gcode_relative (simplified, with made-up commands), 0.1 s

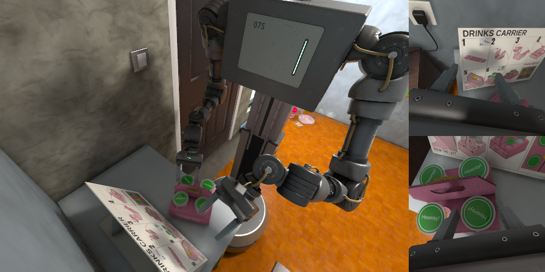R 373 -137 858, 53 29 -80, 48 -88 0, 72. L 533 90 1064, 69 -28 -67, -38 -93 0, 72. Base. Camera 732 178 1581, -60 -41 -69, -60 80 6

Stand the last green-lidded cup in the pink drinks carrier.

T1 G91 G1 X-2.4 Y-5.2 Z13.4 A0.2 B-0.2 C-0.5 S75.1
